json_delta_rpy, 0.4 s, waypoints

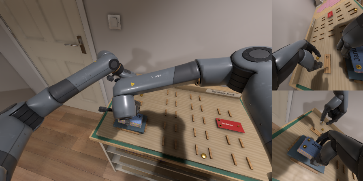R 464 41 71, -1 1 -100, 97 -24 -1, 63, tips 17 7 124, 27 87 125, 6 87 124, -13 42 57. L 602 43 122, 0 0 -100, -28 96 0, 7, tips 17 -29 123, 25 -63 125, 6 -44 75, -13 -40 67. Base. Camera 133 3 559, 73 2 -68, 3 -100 0

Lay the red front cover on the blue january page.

{"right": {"position": {"x": -1.0, "y": -7.2, "z": 8.5}, "grip": 0.67, "thumb": {"thumb_x": 0.1, "thumb_y": -0.8, "thumb_z": 0.0}, "index": {"index_x": -0.3, "index_y": 0.3, "index_z": 0.0}, "middle": {"middle_x": 0.0, "middle_y": 0.3, "middle_z": 0.0}, "ring": {"ring_x": 0.2, "ring_y": -2.0, "ring_z": 8.9}}, "left": {"position": {"x": 0.0, "y": 0.0, "z": -0.1}, "thumb": {"thumb_x": 0.0, "thumb_y": 0.7, "thumb_z": 0.0}, "index": {"index_x": 0.3, "index_y": 0.0, "index_z": 0.0}, "middle": {"middle_x": 0.0, "middle_y": -0.5, "middle_z": -0.6}, "ring": {"ring_x": -0.2, "ring_y": -0.3, "ring_z": -0.5}}}
